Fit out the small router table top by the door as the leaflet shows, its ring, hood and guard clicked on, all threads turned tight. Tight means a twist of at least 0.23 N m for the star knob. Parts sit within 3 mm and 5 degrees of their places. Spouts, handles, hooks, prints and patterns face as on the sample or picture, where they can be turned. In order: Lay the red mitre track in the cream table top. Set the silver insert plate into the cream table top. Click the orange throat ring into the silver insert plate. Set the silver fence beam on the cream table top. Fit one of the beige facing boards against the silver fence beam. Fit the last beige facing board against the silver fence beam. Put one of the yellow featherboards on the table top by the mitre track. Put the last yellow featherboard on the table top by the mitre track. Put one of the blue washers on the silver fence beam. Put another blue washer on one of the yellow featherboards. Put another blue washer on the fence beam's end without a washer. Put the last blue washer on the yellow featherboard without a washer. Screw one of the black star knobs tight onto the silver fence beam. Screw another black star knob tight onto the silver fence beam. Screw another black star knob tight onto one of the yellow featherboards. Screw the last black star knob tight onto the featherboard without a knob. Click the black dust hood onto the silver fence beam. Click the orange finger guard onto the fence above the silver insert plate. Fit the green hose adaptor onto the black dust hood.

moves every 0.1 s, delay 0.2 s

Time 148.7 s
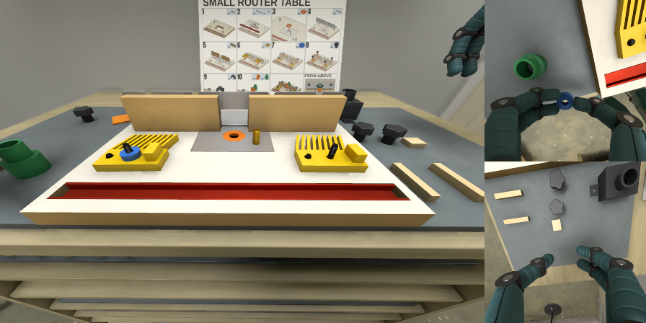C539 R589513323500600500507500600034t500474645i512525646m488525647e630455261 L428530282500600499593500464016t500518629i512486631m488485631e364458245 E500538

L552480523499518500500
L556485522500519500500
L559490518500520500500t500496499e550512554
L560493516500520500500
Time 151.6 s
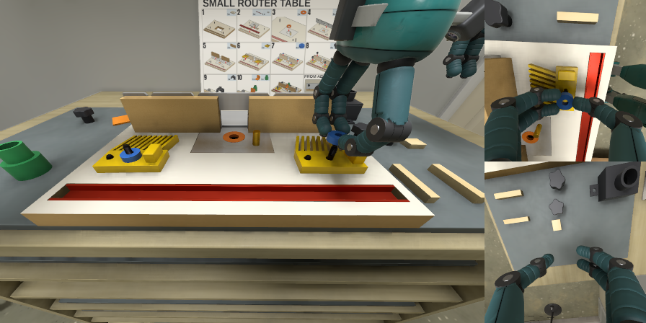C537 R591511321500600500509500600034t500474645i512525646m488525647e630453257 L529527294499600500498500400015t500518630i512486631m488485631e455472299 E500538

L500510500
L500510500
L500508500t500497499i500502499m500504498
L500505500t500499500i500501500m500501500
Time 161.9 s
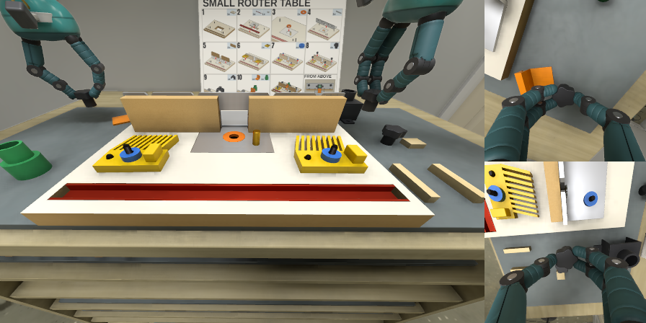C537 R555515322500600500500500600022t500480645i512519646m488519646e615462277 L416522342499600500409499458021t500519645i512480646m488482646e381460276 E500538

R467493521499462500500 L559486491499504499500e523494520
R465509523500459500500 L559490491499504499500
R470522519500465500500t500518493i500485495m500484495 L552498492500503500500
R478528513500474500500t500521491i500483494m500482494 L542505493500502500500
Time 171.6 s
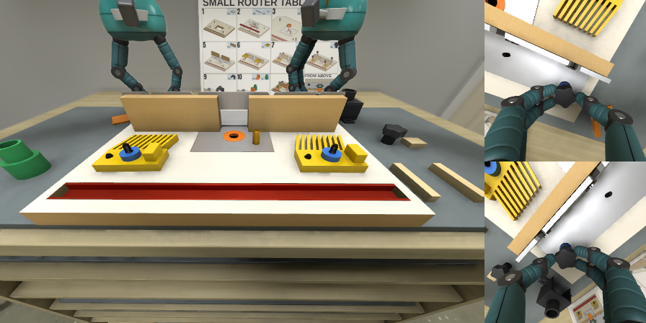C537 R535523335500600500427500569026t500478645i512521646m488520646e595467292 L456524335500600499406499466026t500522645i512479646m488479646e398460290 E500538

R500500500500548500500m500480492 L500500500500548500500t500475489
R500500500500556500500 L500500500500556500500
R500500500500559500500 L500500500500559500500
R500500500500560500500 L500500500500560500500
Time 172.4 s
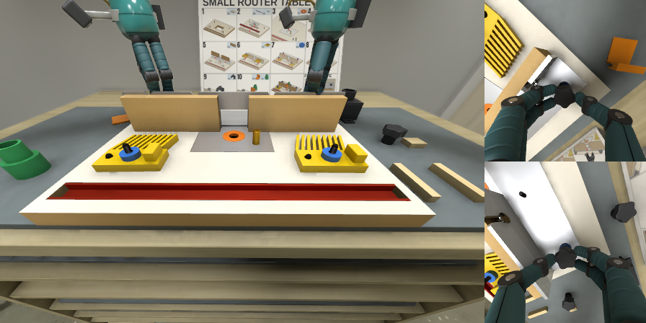C537 R534524335500600500552500586026t500478645i512521646m488520646e595469292 L456524335500600499447501585025t500522645i512480646m488479646e398461290 E500538

R500500500500560500500 L500500499500559500500
R500500500500560500500 L500500500500559500500
R500500500500559500500 L500500499500560500500
R500500500500559500500 L499500499500560499500
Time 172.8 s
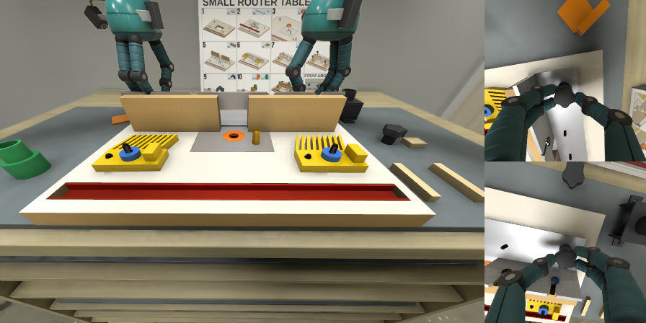C537 R534524335500600500599500514026t500478645i512521646m488520646e595471292 L457524335499600499533501595025t500522645i512480646m488479646e399460290 E500538

R500500500500560501500 L499500500500560499500
R501500500500560501500 L499500500500560500500
R501500500500559500500 L499500500500560500500e500497500
R500500500500559500500 L499500500500560500500
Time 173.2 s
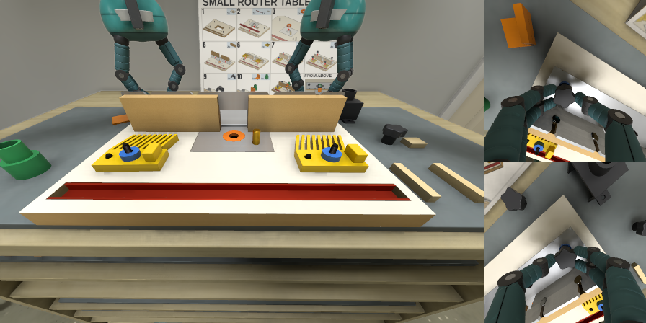C537 R534524335500600500573500432026t500478645i512521646m488520646e594473292 L457524335500600498594501534025t500522645i512480646m488479646e398461290 E500538

R500500500500560500500 L499500500500559499500
R500500500500560500500 L499500500500559499500
R500500499500560500500 L499500500500560500500
R500500499501560500500 L499500500500560500500
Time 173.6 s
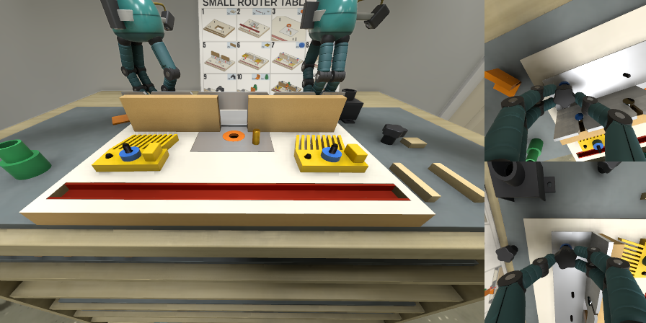C537 R535524335500600500494500400026t500478645i512521646m488520646e594475292 L457524335499600499585500448025t500522645i512480646m488479646e398460290 E500538

R500500499501559500500 L500500501500560499500
R500500500500559500500e501496500 L500500501500560499500
R500500500500560500500 L500500500500559500500
R500500500500554500500 L500500500500554500500
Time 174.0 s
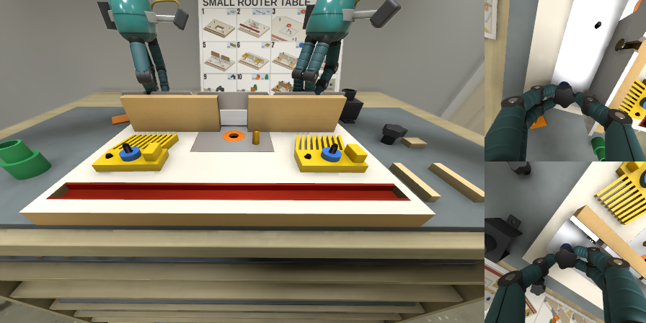C537 R535524335500600500419500442026t500478645i512521646m488520646e594477291 L456524335499600499513499401025t500522645i512480646m488479646e398461290 E500538

R500500500500543500500 L500500500499543500500
R500500500500529500500t500513496i500490497m500490497 L500500500499529500500t500487496i500510497m500510497
R500500500500516500500t500499500i500499500m500499500 L500500500500516500500t500501500i500501500m500501500
R500500500500506500500t500498500i500501500m500501500 L500500500500507500500t500501500i500499500m500499500
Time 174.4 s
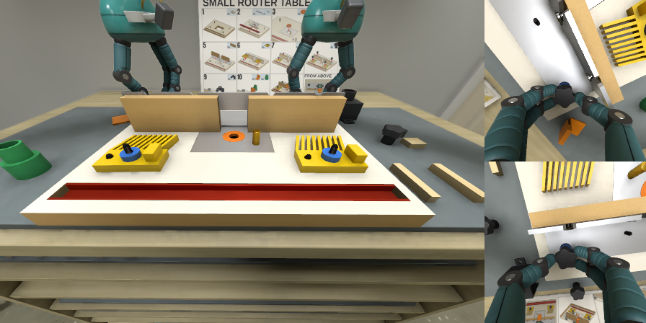C537 R535524335500600500401500516026t500478645i512521646m488520646e594477291 L456524335499600499440499420025t500522645i512480646m488479646e398461289 E500538

R500500500500502500500t500498500i500502500m500502500 Lt500502500i500497500m500497500
hold
hold
Ri500501500
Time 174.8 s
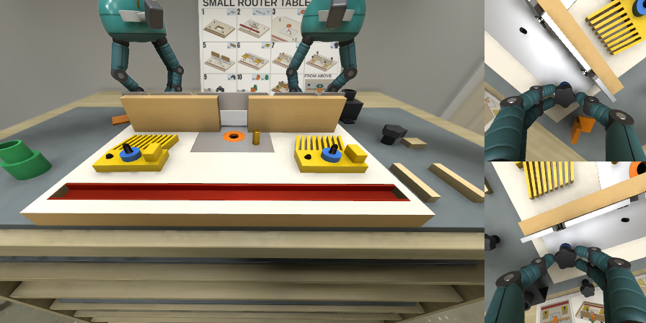C537 R535524335500600500405500530030t500475645i512523646m488522647e594478291 L456524335499600499428499430030t500524645i512478646m488477647e398461289 E500538

R500498500500493500500 L500498500500493500500e500495500
R500495500500481500500 L500494500500481500500
R500491500500467500500 L501491500500466500500
R500491500500452499500m500501500 L501491499501452500500i500499500
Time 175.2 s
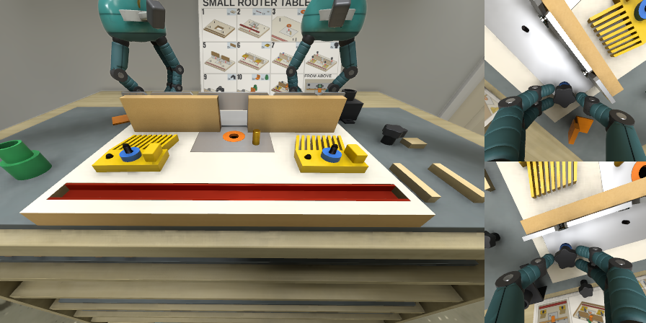C537 R535523335500600500403500523032t500475645i512524646m488523646e594478291 L456524335499600499434499425032t500525645i512476646m488476646e398460289 E500538

R499493500500444499500i500501500m500502500 L500493499501444500500t500501500m500499500
R499496500500441500500t500499500 L500496500500441500500
R500499500500441500500m500502500 L501499500500440500500i500499500
R500500500500441499500i500501500 L501500500501440500500t500501500
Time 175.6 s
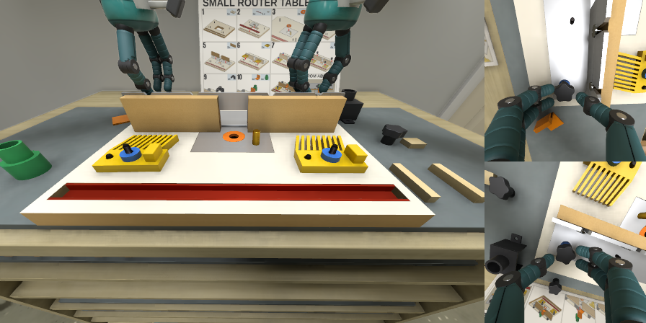C537 R534520335500600500412500453032t500475645i512524646m488524647e594474292 L456520335500600499501499400033t500525645i512476646m488475647e398459289 E500538

R500500500500440499500 L501500500501441500500e500497500
R500500500500440500500 L500500500500441499500
R500500499500441500500 L500500501500440499500
R500500499500441500500 L500500501500440500500
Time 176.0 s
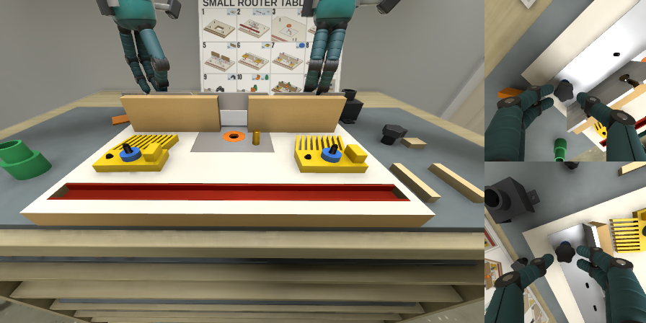C537 R535520335501600501482501402034t500474645i512525646m488525647e594472292 L457520335500600500578500438034t500526645i512475646m488475647e398458289 E500538

R500500500500440499500 L500500501500440500500
R500501500500440499500 L501500500500440500500
R500500500500441500500 L500500500500441500500e501496501
R500500499500441500500 L500500501500441500500
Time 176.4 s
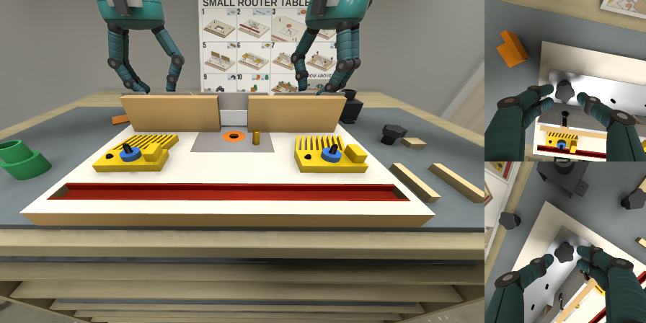C537 R535520335501600501565500424034t500474645i512525646m488525646e595470292 L457520335500600500597500523034t500526645i512475646m488475647e398458289 E500538

R500499499500440500500 L500499501500440500500
R500499500500440500500 L500499500500440500500
R500500500500441499500 L499500500500440500500
R500500500500441499500 L499501500500440500500
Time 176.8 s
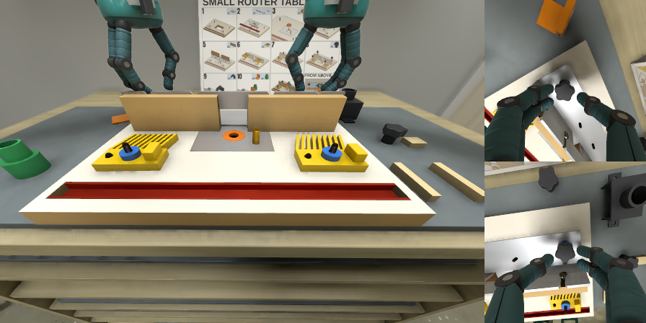C537 R534519334500600501600500503034t500474645i512525646m488525646e595468292 L457520335499600500544501590034t500526645i512475646m488475647e398457290 E500538

R500500500500441500500 L499500500501440500500
R500500500500440500500 L500500500501441500500
R500500500500440499500 L500500500500441500500e501496500
R501500500500441499500 L499500500500440500500
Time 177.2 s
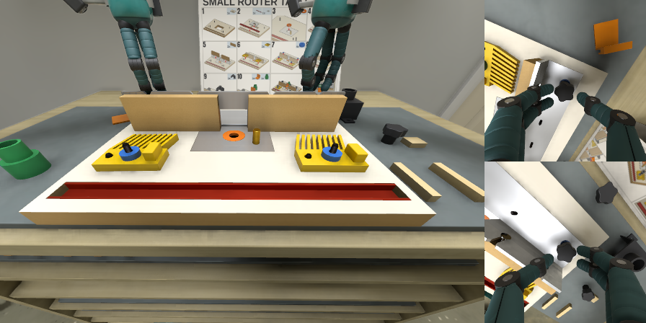C537 R535519335500600501561500579034t500474645i512525646m488525646e596467292 L456520335499600500457500590034t500526645i512475646m488475647e398457290 E500538

R501502500500441500500 L500501500500440500500
R501506500500441500500 L500506499500440499500
R500508500500446499500 L500508499501446499500
R500509500500457499500 L499509499500457500500
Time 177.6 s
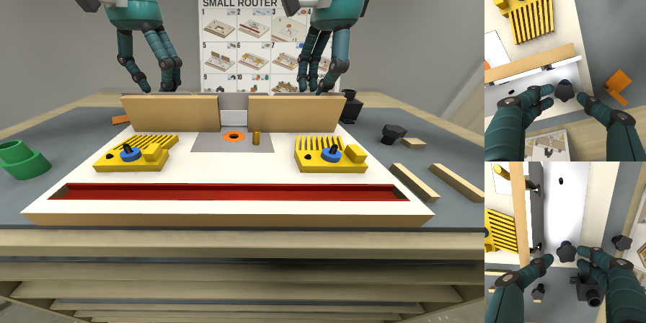C537 R535521334500600501477499597034t500474645i512525646m488525646e596466292 L456521335499600499403499523034t500526645i512475646m488475647e399457290 E500538

R500507500500471500500t500504500i500496500m500495500 L500507500500471500500t500496500i500505500m500505500
R500504500500484500500 L500504500500485500500
R500501500500494500500i500496500m500499500 L500501500500494500500t500496500
Rt500504500i500496500m500501500 Lt500501500i500499500m500505500
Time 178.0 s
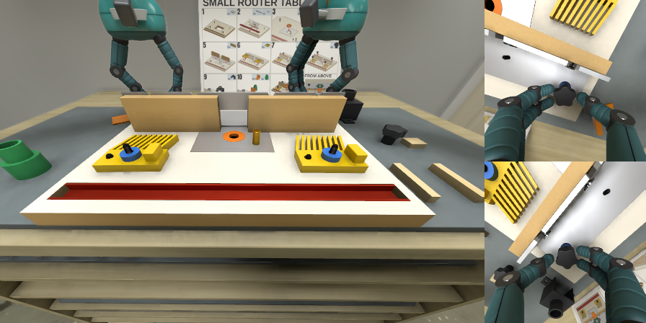C537 R535523335500600501429499570032t500475645i512524646m488524647e596467291 L456524335499600500405499468031t500525645i512477646m488476647e398459289 E500538

R500501500500500500500t500499500i500495500 Lt500499500i500501500m500501500
Rt500508498i500494498m500492498 Lt500490497i500509498m500508498
Rt500516494i500488496m500485496 Lt500480493i500516495m500514495
R500500499500506500500t500520493i500486495m500483495 L500500500500506500500
R500500499500518500500t500517493m500485495 L500500500500518500500t500481493i500515495m500514495
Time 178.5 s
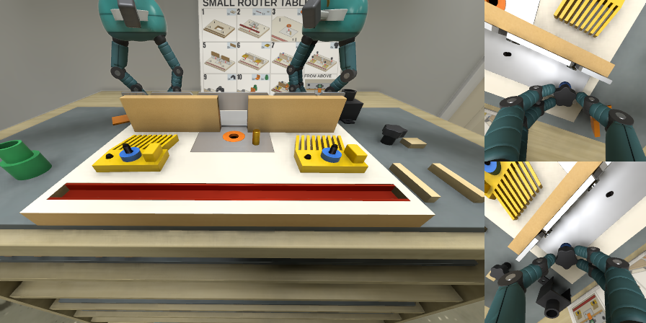C537 R535524335500600501427499568028t500477645i512521647m488524646e596467292 L456524335499600499406499465028t500524645i512478647m488479647e398459289 E500538

R500500500500533500500t500517493m500484495 L500500500500534500500i500515495
R500500500500548500500 L500500500500548500500e500497500
R500500500500557501500 L500500500500556500500m500514495
R500500500500559501500 L501500500500559501500
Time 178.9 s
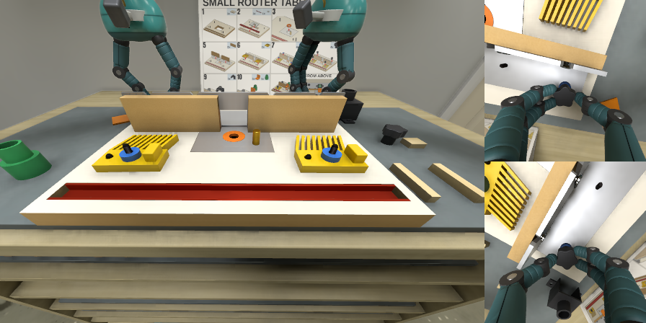C537 R535524334500600501447499585024t500480645i512520646m488522646e596468291 L456524335499600500400499492025t500522645i512479646m488481646e398459289 E500538

R500500500500559501500t500518493i500485495m500483495 L501500500500560501500
R500500500500560500500t500520491i500483494m500481494 L501500500499560500500
R501500500500560500500t500523490i500482493m500480493 L500500500499560500500
R501500500500559501500t500524489i500481493m500479493 L500500500500560500500
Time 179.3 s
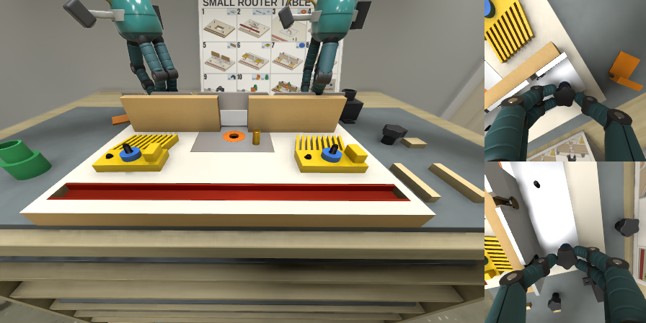C537 R534524335500600501530499595024t500480645i512520646m488522646e596469291 L456524335499600500429500570025t500522645i512479646m488481646e398459290 E500538

R501500500500560501500 L500500499500560500500t500481493i500516495m500515495
R501500500500560501500 L501500499500560500500t500482493i500515495m500514495e500497500
R501500499500560500500 L501500499500560500500
R501500499500560500500 L500500499500561500500t500480492i500518494m500515494
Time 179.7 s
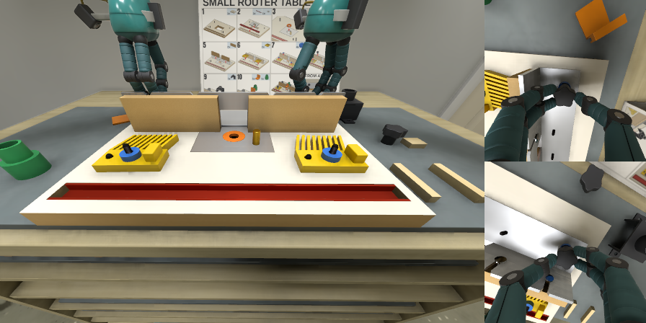C537 R534524335500600501593500536024t500480645i512519646m488521646e595471291 L457524335499600499510501600025t500522645i512479646m488481646e399460290 E500538

R501500499500559501500 L500500499501560500500t500481492i500517494
R501500499500559501500 L500500499501560500500t500482493i500515495m500513495
R501500499499559501500 L500500500500560500500
R501500499500559501500 L500500500499560500500
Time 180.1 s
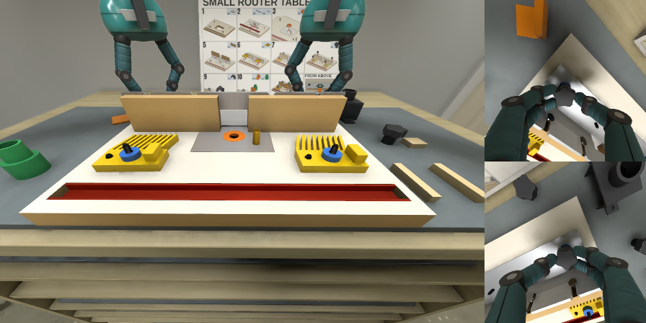C537 R534524335500600501587501450023t500479645i512519646m488521646e595472291 L457524335499600499584501554024t500522645i512479646m488481646e399459290 E500538

R501500499500560500500 L500500499500560500500
R501500498500560500500 L500500499500560500500t500480492i500517494m500516494e500497500
R501500498501560500500 L500500500500559500500t500482493i500515495m500514495
R501500498501560501500 L500500500500559500500
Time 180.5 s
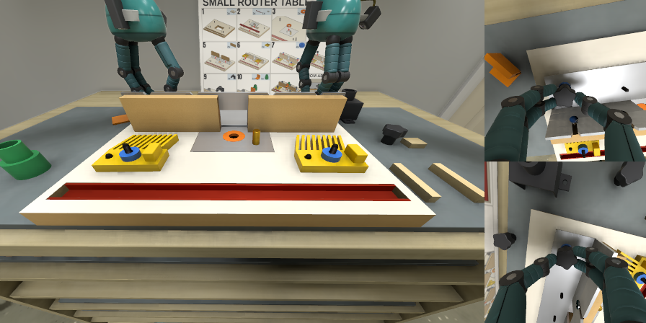C537 R535524335500600500517500401023t500479645i512519646m488520646e594474291 L457524335499600500595500468025t500522645i512479646m488481646e398460290 E500538

R500500498500560501500 L500500500500560500500
R500500499500559500500 L500500500500560501500t500480492i500517494m500516494
R500500498500559500500 L500500500500560500500t500482493i500515495m500514495
R500500498500560500500 L500500500499560500500t500480492i500517494m500515494
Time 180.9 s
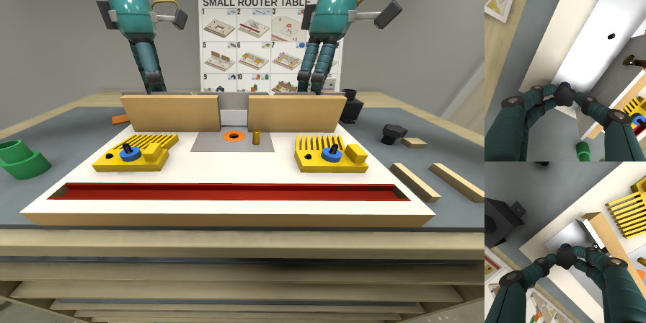C537 R535524335499600501434500425023t500479645i512518646m488520646e594477291 L457524335499600500535500406025t500522645i512479646m488481646e398459289 E500538

R500500499500554500500 L500500500499554500500t500481492i500516494
R500500499500543500500 L500500500500543500500t500482493i500515495m500513495
R500500499500529500500t500513495i500491497m500490497 L500500500500530500500t500491497i500508498m500507498
R500500499500515500500t500499500i500499500m500499500 L500500500500516500500t500499500i500500501m500500501
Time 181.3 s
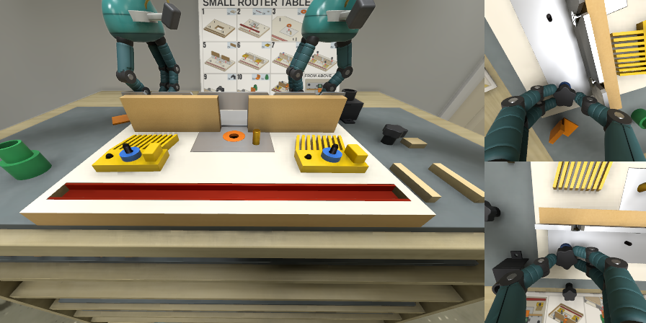C537 R535524335500600501400500501023t500479645i512519646m488520646e593480291 L456524335499600499452499412024t500522645i512479646m488481646e398460289 E500538

R500500499500506500500t500498500i500501500m500501500 L500500499500506500500t500501500i500499500m500499500
Rt500497500i500502500m500502500 Lt500502500i500497500m500497500
Rt500497500i500503500m500503500 Lt500503499i500497499m500497499
Lt500502500
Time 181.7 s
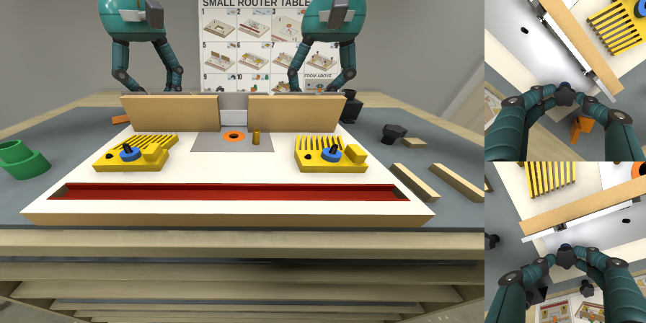C537 R535524335500600501404500529027t500477645i512520646m488522647e593481290 L456524335500600500429499430028t500523645i512478647m488480647e398460289 E500538

Rt500499500 Lt500501500
R500498500500493500500 L500498500500494500500m500498500e501495501
R500494500500482500500 L501494500500482500500m500498500
R500491500500467500500e504483502 L501491500501466500500t500501500
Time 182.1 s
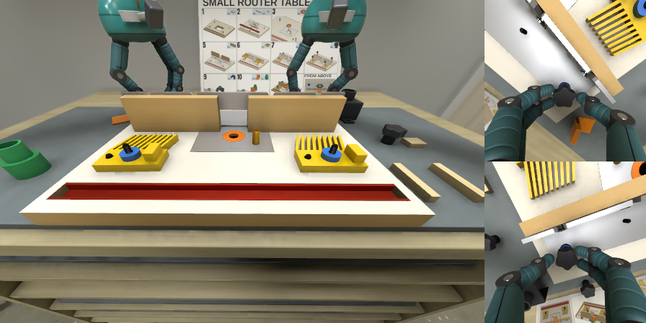C537 R535524335500600501404500529032t500475645i512523646m488525647e593481291 L456524335500600499429499430033t500526645i512475646m488477646e398460289 E500538

R500490500500452500500e505476502 L500490500501452500500
R500492501500444500500i500502500e503482502 L500492500501444500500
R499497501500441500500t500499500 L500497500500441500500
R500500501500441499500i500502500 L500501500500440500500
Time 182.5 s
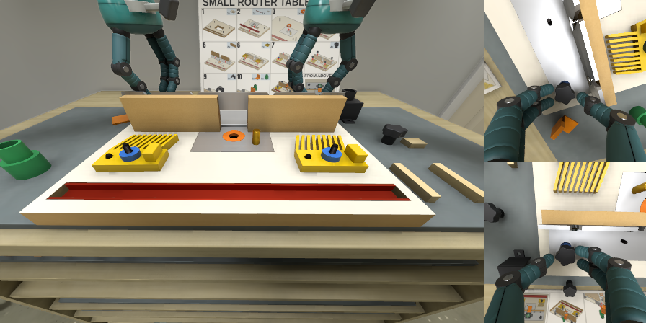C537 R535521335500600501401500483032t500475645i512523646m488525647e594475291 L457521335499600500468500405034t500526645i512475646m488475646e398457289 E500538

R499499501500441499500 L501500501501440500500
R499500500500441500500i500501500 L501500500501440500500
R499500500500440500500 L501500500501440499500
R500501499500440499500 L501500501501441499500e501497500
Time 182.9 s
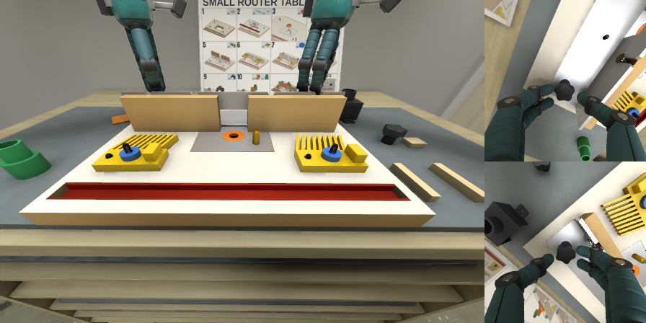C537 R535520335500600500450500413034t500474645i512525647m488525647e594472292 L457520335499600500554501416034t500527645i512475646m488475646e398457290 E500538

R500500499500441499500 L500500501501441500500
R500500500500441500500m500501500 L500500501500440500500
R500501500500441500500 L500501500500440500500
R500500500500441500500 L500500500501440500500
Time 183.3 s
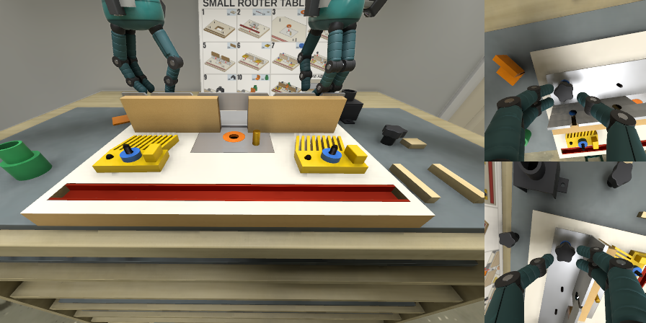C537 R534520335500600501536500407034t500474645i512525646m488524647e595470292 L457520335499600501599502489034t500527645i512475646m488475646e399457290 E500538

R500499499500440499500 L500500500501440500500
R500500499500440499500 L500500500501441499500
R500500500500441500500 L500500501501441499500e500496500
R500500500500441500500 L499500501501440500500
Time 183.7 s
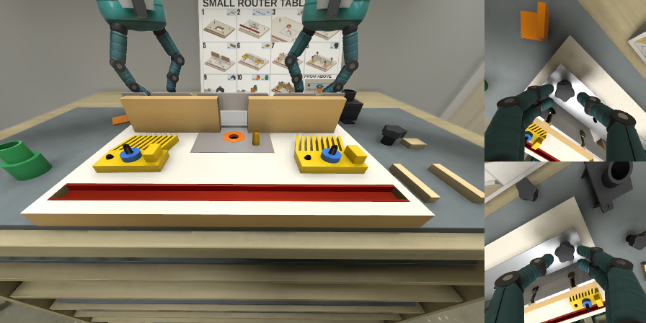C537 R534520335500600500595500469034t500474645i512525646m488525647e595469292 L457520335498600500571502571034t500527645i512475646m488475646e399457290 E500538

R500500499500441500500 L499500500500440500500
R500500499500441500500 L500500500501441499500
R500500500500440499500 L500500500501440499500
R500500500500440499500 L499500499500440500500
